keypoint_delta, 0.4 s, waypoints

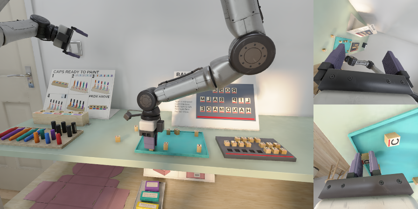R -23 318 597, 0 100 0, 28 0 96, 19. L -350 -44 862, 85 42 31, 40 -91 12, 94. Base. Camera 1151, 0 27 96, 100 0 0

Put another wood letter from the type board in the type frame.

R511466499503499508498499491 B500500500
